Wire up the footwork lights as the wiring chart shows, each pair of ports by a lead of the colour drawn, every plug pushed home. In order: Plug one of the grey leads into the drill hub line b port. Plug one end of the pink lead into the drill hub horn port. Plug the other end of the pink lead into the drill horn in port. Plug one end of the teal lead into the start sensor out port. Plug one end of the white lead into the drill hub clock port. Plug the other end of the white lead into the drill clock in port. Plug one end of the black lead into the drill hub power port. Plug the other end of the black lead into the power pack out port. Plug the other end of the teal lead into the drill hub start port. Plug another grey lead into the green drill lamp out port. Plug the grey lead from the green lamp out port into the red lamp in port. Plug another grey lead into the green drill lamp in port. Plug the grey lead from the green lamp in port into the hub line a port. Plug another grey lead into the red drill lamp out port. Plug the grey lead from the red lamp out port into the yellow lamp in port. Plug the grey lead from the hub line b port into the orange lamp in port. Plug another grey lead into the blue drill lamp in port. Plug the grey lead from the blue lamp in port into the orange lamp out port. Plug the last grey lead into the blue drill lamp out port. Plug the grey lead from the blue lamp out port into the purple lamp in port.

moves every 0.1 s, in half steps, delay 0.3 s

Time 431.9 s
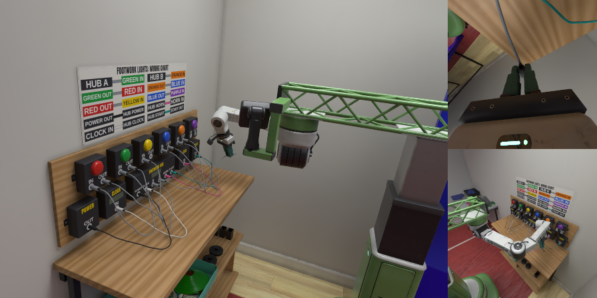C519 R522639634534591525442500581014e585589605

R493448492501612503500e463448484
R493480492499606502500e481496498
R490488493500606500500
R487494494500606500500
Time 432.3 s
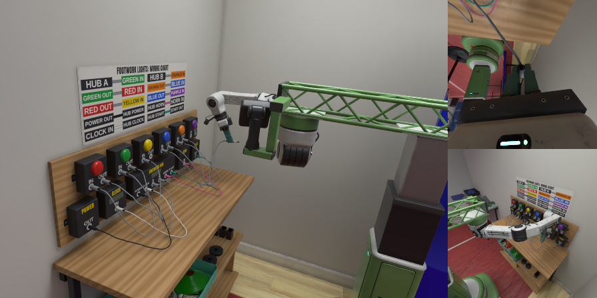C519 R521620631542591495512500599014e572562602

R487496496500606500500
R487494496500606500500
R486494498500606500500
R485494499500606500500
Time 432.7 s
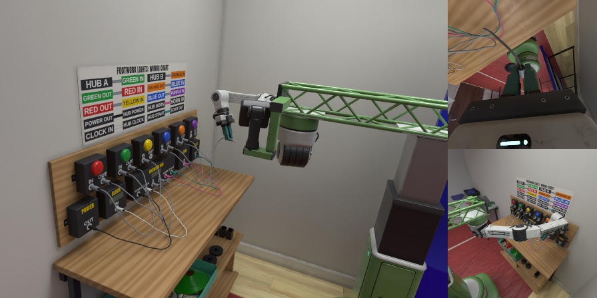C519 R518617630526591467578500563014e571563602

R483494503500606500500
R482494505500606500500
R482494509499606502500
R478494514499606502500
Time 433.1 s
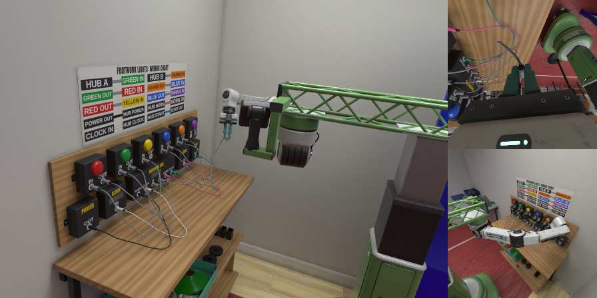C519 R515616629497591458600500491014e580566603

R473494518502606501500
R471496524502606501500
R470498530500606500500
R467498531500604500500
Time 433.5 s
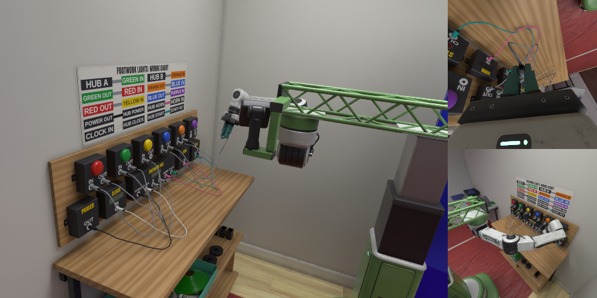C519 R511615632468591472566500425014e595564600

R463500531502596501500e480440481
R450510534502576501500
R432522536500554500500
R417530538500528500500
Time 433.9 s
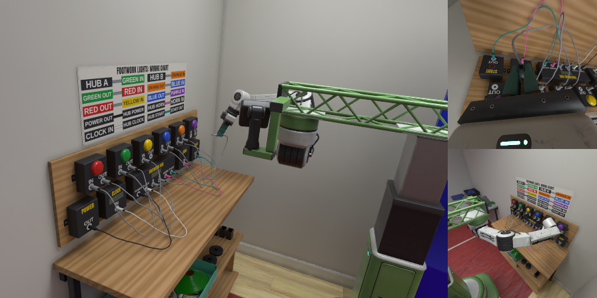C519 R505615637458591497505499400014e600554596

R411534537502510501500
R423532531
R440526522
R464514514501500498500
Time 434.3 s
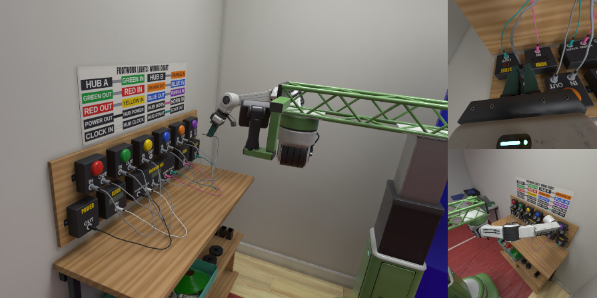C519 R489620645460591514464499407014e587550597

R480508506
R492502503
hold
hold
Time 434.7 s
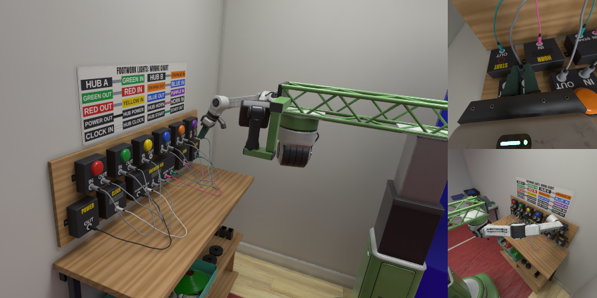C519 R479624649460591515464500407014e573557600

hold
R497498501
R495498502
R492500503502500501500
R489500504
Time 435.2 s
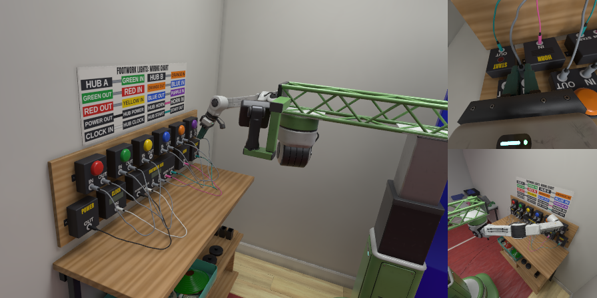C519 R478625650461591515464500407014e572557600

R487500505
R486498506
R486498506
R481500507
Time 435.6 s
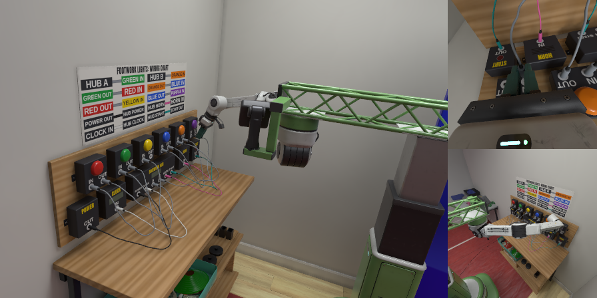C519 R476625650460590516464500407014e570558600

R480500506
R479500507
R476500508
R474498508
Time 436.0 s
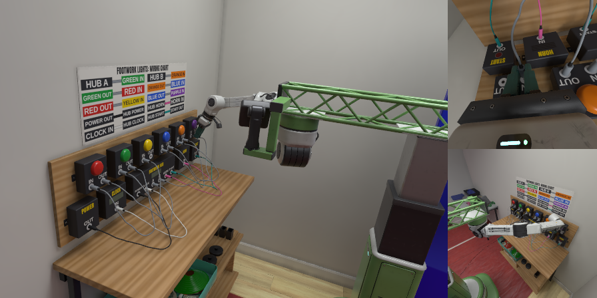C519 R473625652461591516464500407014e567559601

R471500508
R476498508
R481498507
R487498505
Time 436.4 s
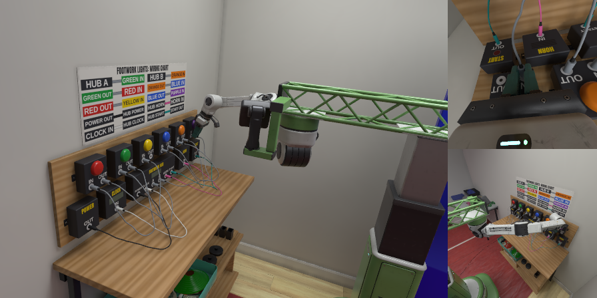C519 R469625653462591515464500407014e562561601

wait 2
R492498503502500505516
R497498501
hold
R498498499
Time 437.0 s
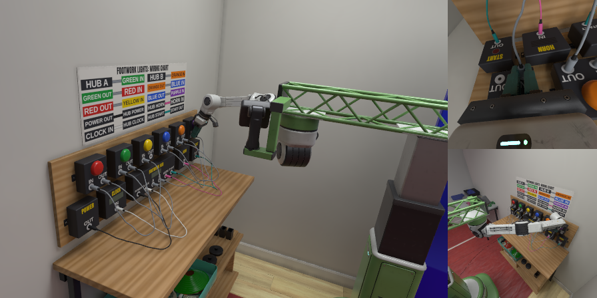C519 R468625653462591515464500407014e560562601

hold
hold
hold
hold
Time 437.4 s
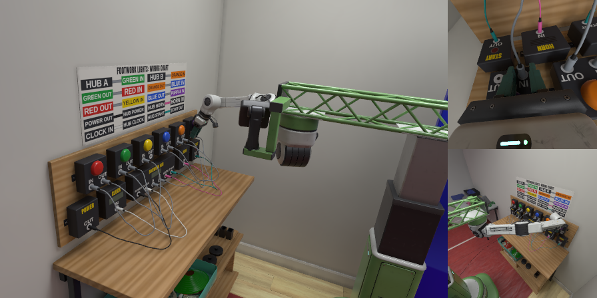C519 R468625653461591515464500407030e561562601

hold
R506490496
R517478493
R538464485
R560456478
R587452467500496500500
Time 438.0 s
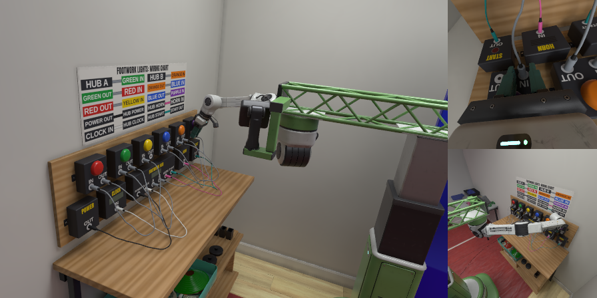C519 R469624653460590515464500407030e562561601

R605454457500486500500
R614458453498464499500
R608462450498446499500e614514489
R586472459498444499500e589540499
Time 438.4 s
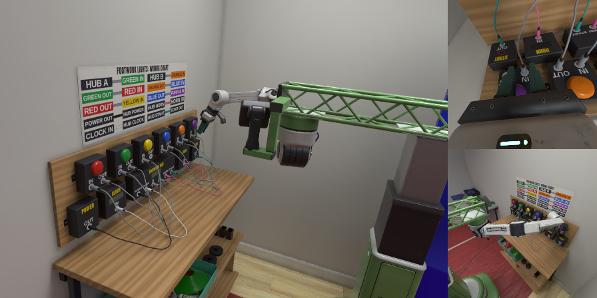C519 R480616649460590516465500406030e575552598

R558480472498454499500e553536501
R528490484498474499500
R510496494
hold
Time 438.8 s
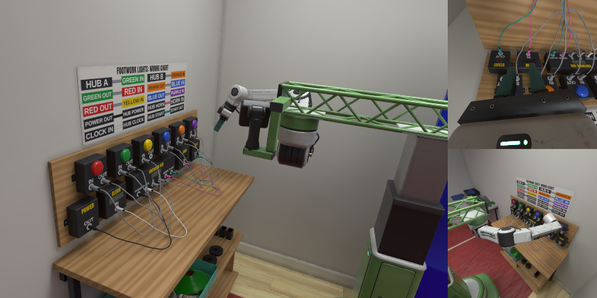C519 R502608639457590503495501400030e598552596

hold
hold
hold
hold
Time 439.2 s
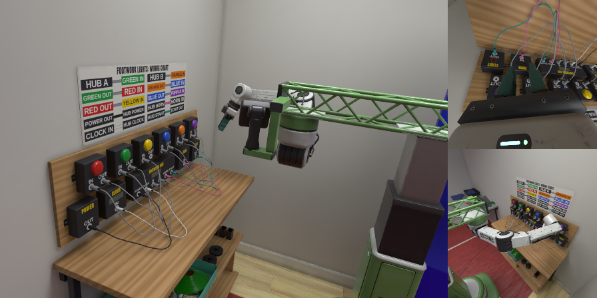C519 R505606637458591498506500400030e601554595

hold
hold
hold
hold
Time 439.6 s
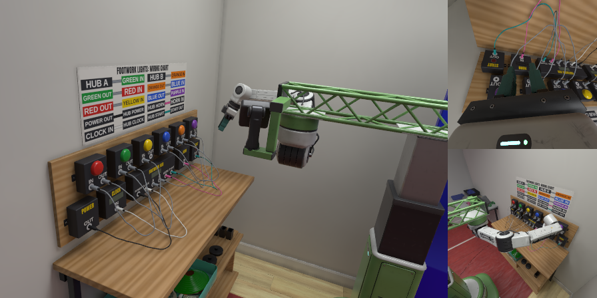C519 R505607637458591497506500400030e601554596

hold
hold
hold
hold
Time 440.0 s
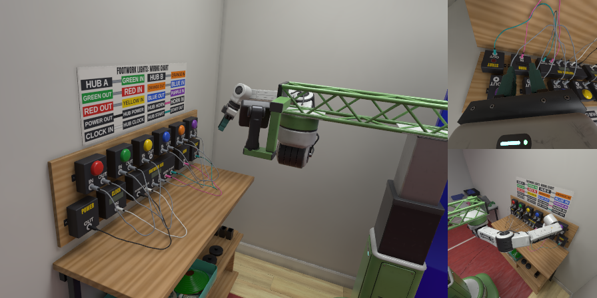C519 R505607637458591497506500400030e601554596

done
